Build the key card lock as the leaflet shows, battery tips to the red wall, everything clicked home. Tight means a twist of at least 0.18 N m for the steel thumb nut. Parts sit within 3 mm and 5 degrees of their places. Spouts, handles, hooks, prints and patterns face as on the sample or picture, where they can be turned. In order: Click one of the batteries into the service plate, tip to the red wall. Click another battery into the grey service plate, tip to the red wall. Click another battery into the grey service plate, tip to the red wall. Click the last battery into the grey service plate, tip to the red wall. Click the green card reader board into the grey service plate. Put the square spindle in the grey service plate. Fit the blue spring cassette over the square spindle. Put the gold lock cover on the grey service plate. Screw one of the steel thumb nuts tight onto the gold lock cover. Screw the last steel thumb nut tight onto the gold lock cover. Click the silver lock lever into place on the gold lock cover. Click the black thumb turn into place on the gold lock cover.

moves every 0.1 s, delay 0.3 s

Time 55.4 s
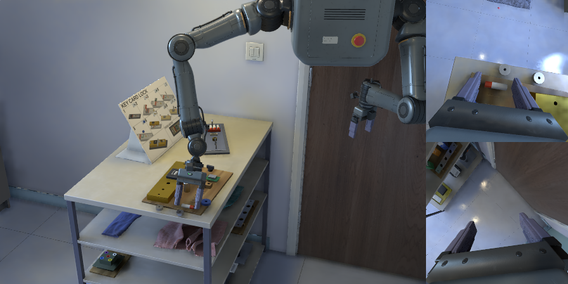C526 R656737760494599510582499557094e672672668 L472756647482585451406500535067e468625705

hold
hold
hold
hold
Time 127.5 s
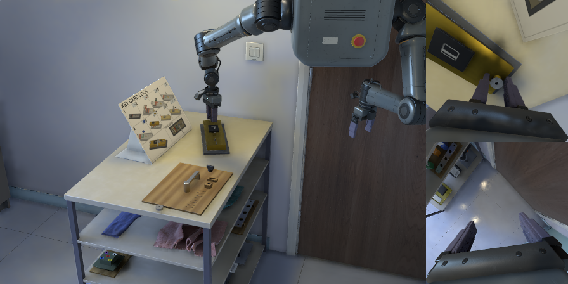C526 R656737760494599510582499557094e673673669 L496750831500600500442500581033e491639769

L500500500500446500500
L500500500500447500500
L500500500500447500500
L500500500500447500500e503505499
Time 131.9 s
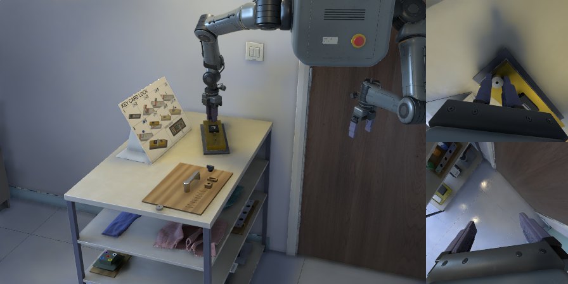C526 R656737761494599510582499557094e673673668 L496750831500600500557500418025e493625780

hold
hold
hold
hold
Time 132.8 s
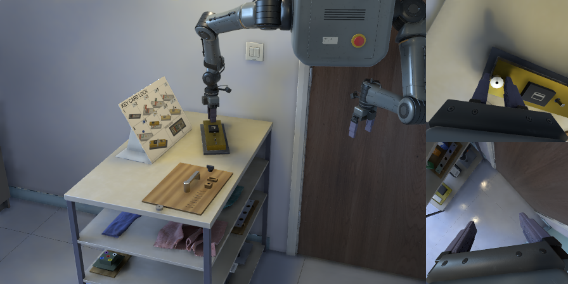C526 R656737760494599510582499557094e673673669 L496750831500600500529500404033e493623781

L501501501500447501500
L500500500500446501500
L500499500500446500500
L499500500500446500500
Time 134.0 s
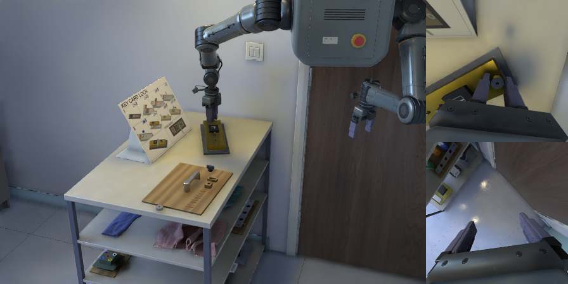C526 R656737760494599510582499557094e673673669 L496750831500600500540500592033e491636772

L501500500500446500500
L500501499500446501500
L499500499500446500500
L500500500500446500500
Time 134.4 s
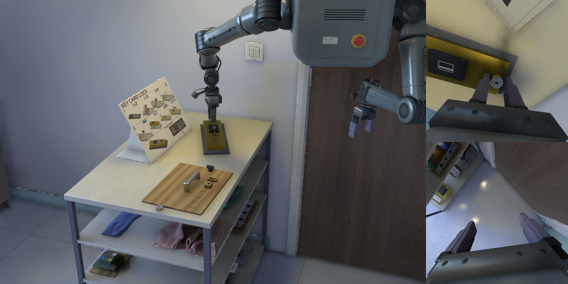C526 R656737760494599510582499557094e673673669 L496750831501600499470501595033e491638771

L500500501500446500500
L501500501500446500500
L500500500500446500500
L499500499500447500500
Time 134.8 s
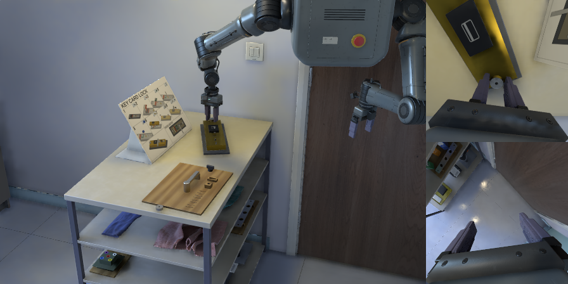C526 R656737760494599510582499557094e673673669 L496750831500600500409500542033e492642768

L500500499500447500500
L501500501500447500500e503506497
L500500501500454500500
L499500500500464500500
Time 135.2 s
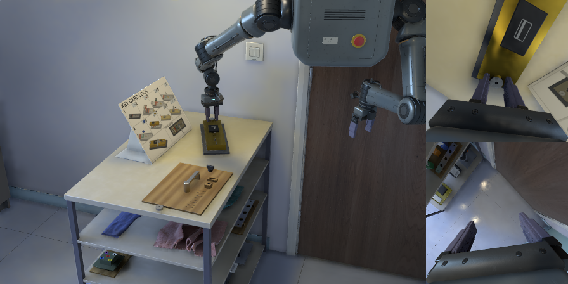C526 R656737760494599510582499557094e673673669 L496750830500600500407500462033e493646765

L500501499500480500500
L501500500500493500500
hold
L500500501500501500490
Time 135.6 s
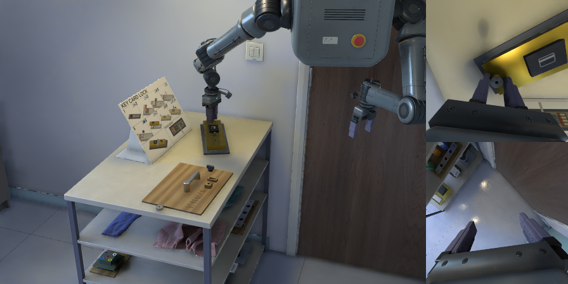C526 R656737760494599510582499557094e673673669 L496750831500600500448500415033e494648764

hold
L500500500500500500500
hold
hold
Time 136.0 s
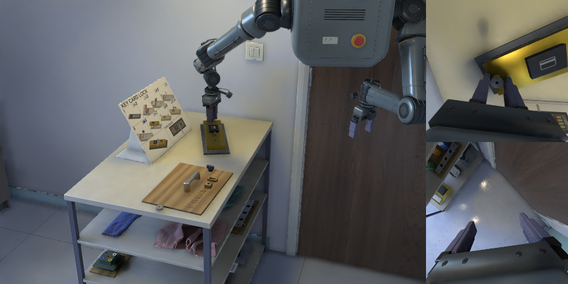C526 R656737760494599510582499557094e673673669 L496750831500600500449500414033e494649764

hold
L500500500500503500500
L500500500500515500500
L500500500500529500500
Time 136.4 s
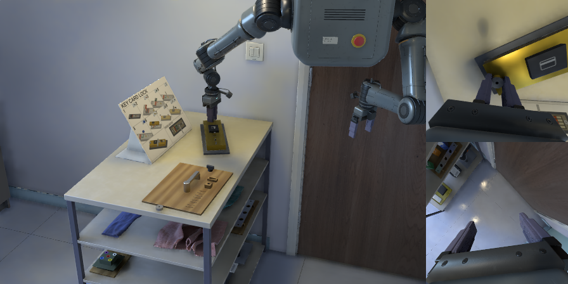C526 R656737760494599510582499557094e673673669 L496750831500600500450500414025e494649764

L500500500500542500500
L500500500500550500500
L500500500500553500500
L500500500500554500500
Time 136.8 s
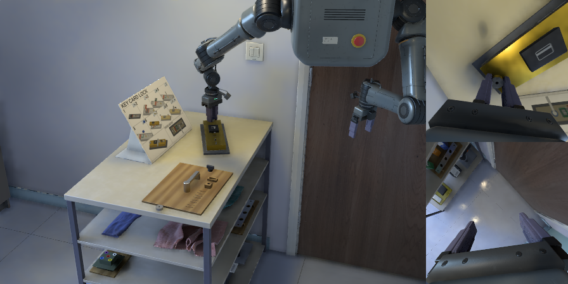C526 R656737760494599510582499557094e673673669 L496750831500600500419500441025e494647765

L500500500500554500500
L500500500500554500500
L500500499500554500500
L499500499500554500500e497489507
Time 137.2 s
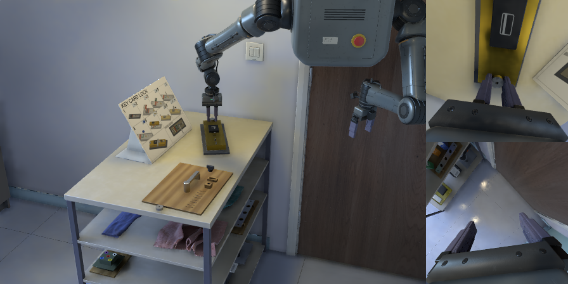C526 R656737760494599510582499557094e673673668 L496750831500600500402500519025e492643767

L499500500500554500500
L499500500500553500500
L499500500500553501500
L499500500500554501500
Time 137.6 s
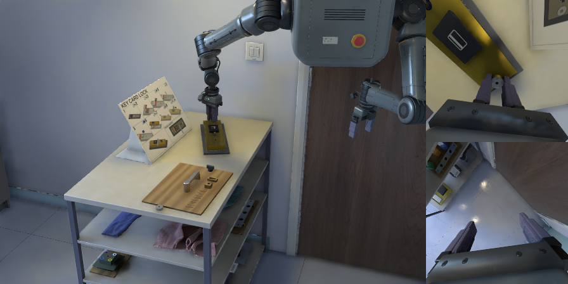C526 R656737760494599510582499557094e673673668 L496750831501600500439501579025e492640769

L499500500500554500500
L499500500500554500500
L499500500500554500500
L499500500500554500500
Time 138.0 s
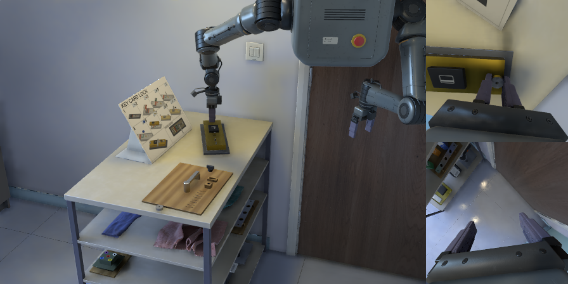C526 R656737760494599510582499557094e673673668 L496750831500600500517500599025e491637771

L499500500500554500500
L499500500500554500500
L499500500501554500500e500489508
L499500500501553500500
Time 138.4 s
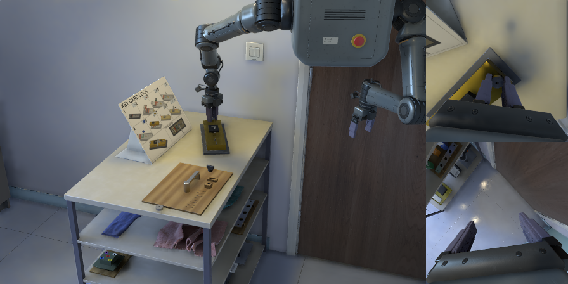C526 R656737760494599510582499557094e673673668 L496750831500600499584500554025e491633774

L500500500500553501500
L500500500500554501500
L500500500500554500500
L500500500500553500500
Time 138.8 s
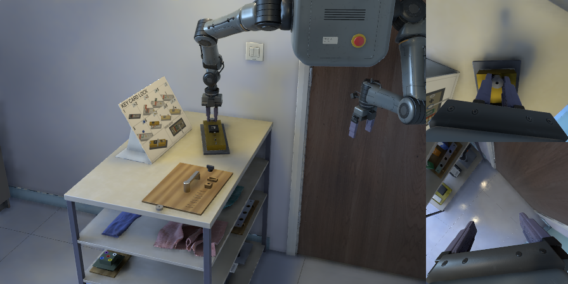C526 R656737760494599510582499557094e673673669 L496750831500600500597500476025e491629777

L500500500500546500500
L500500500500536500508
L500500500500521500500
hold
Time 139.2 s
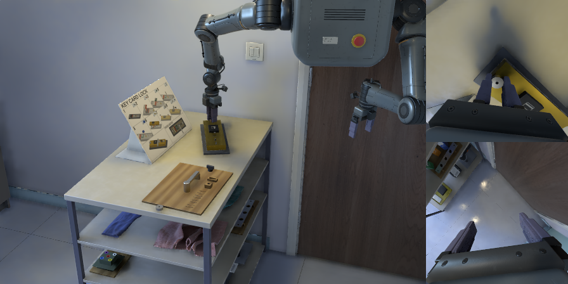C526 R656737760494599510582499557094e673673669 L496750831500600500550500413025e492625779

hold
hold
hold
hold
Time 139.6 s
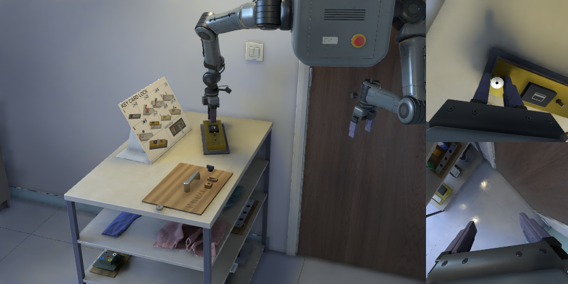C526 R656737760494599510582499557094e673673669 L496750831500600500525500403033e493624781

hold
L500500500500485500500
L500500500500469500500
L500500500500457500500
L500500500500450500500
L500500500500447500500
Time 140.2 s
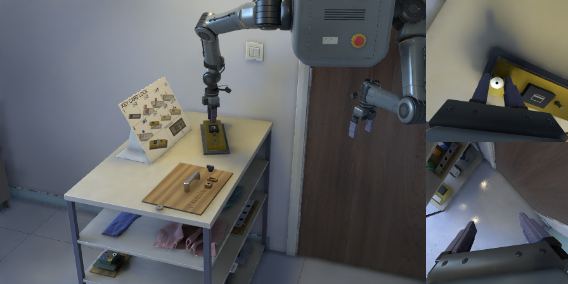C526 R656737760494599510582499557094e673673669 L496750831500600500534500406033e493624780

L500500500500446500500
L499500500500446500500
L500500500500447500500
L500500500500446500500
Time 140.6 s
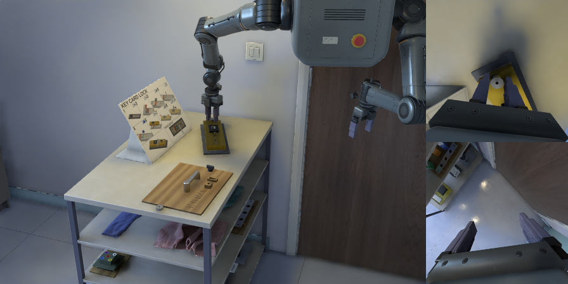C526 R656737760494599510582499557094e673673669 L496750831500600500588500453033e492628777

L500500500500446500500
L500500500500447500500e500506496
L501500500500446500500
L501500501500446500500
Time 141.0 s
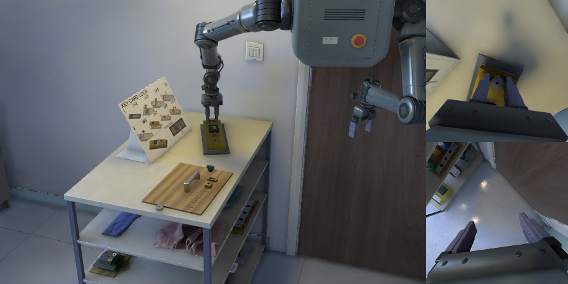C526 R656737760494599510582499557094e673673669 L496750831500600500594500533033e491632774

L500500500500447500500
L500500500500447500500
L500500499500446500500
L500500500500446500500
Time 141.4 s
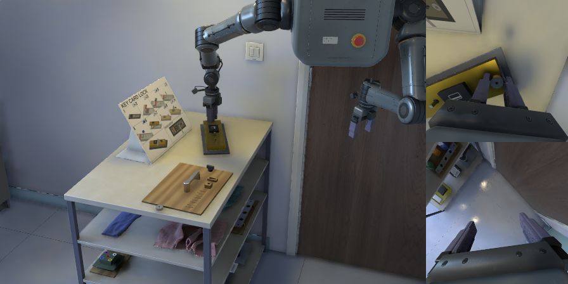C526 R656737760494599510582499557094e673673669 L496750831500600500540500592033e491635772

L500500500500446500500
L500500500500446500500
L500500500500446500500e501506496
L500500500500447500500
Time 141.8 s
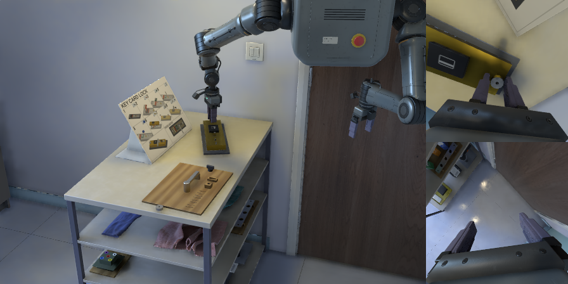C526 R656737760494599510582499557094e673673668 L496750831500600500460500591033e491639770

L500500500500447500500
L500500500500446500500
L500500500500446500500
L500500500500446500500
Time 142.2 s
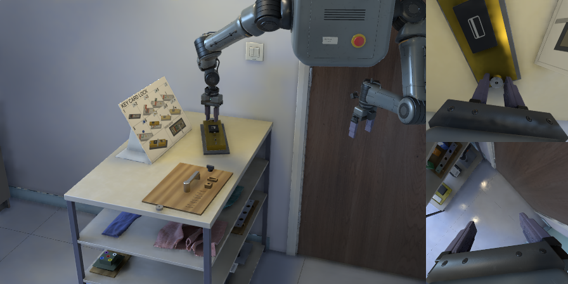C526 R656737760494599510582499557094e673673668 L496750831500600500405500532033e492642767

L500500500500448500500
L500500500500454500500
L500500500500464500500
L500500500500480500500
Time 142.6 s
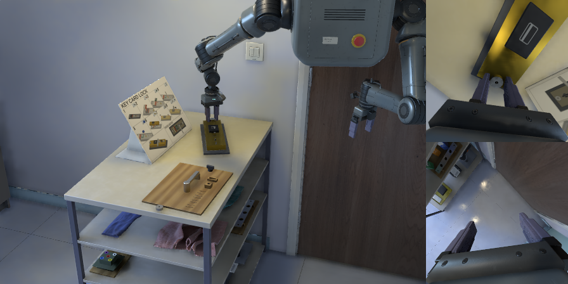C526 R656737760494599510582499557094e673673669 L496750831500600500412500452033e493647765

L500500500500493500500
hold
L500500501500501500487
hold
